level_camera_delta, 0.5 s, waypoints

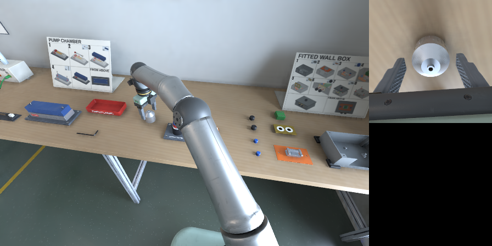R -183 542 605, 0 100 0, 52 0 85, 74. Base. Head 10 46. Camera 594, 0 72 70, 100 0 0

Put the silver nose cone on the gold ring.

R501528500 B500500500
